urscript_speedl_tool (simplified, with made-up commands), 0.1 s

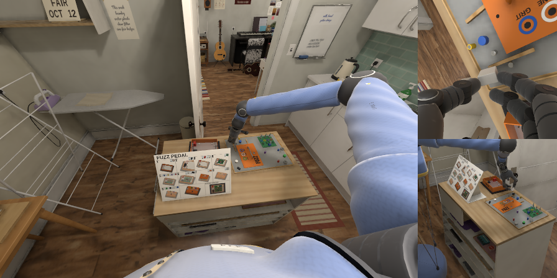R 182 765 744, 4 90 43, -37 42 -83, 18, tips 0 -22 176, 15 24 179, -15 14 176. Base. Camera 869, 0 73 68, 100 0 0

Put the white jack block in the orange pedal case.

speedl(in_tool([-0.207, 0.086, -0.060, 0.29, 0.01, -0.17]), a=5)
rq_move(249)
set_thumb([0.000, 0.000, 0.000])
set_index([0.000, 0.000, 0.000])
set_middle([0.000, 0.000, 0.000])
set_base([0.000, 0.000, 0.00])
